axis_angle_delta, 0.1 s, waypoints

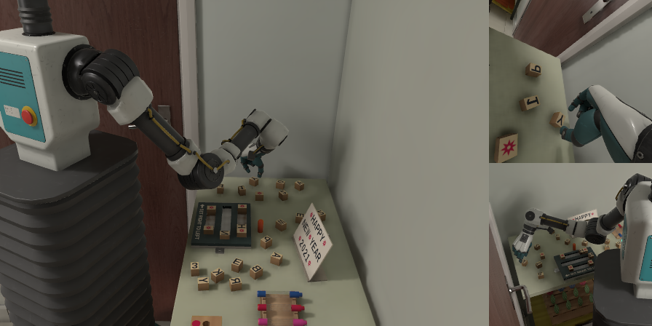R 514 -314 871, 25 -6 -97, 23 97 0, 21, tips 15 22 124, 15 72 125, 6 43 74, -10 40 66, -22 39 59. Base. Camera -671 -852 1583, 80 39 -46, 45 -89 2

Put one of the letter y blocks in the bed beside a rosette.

position: 0.1 0.0 -1.5; gripper: 2.1; thumb: 0.0 0.0 0.0; index: 0.0 -0.1 0.0; middle: 0.0 0.0 0.0; ring: 0.0 0.0 0.0; little: 0.0 0.0 0.0
base: 0.0 0.0 0.1
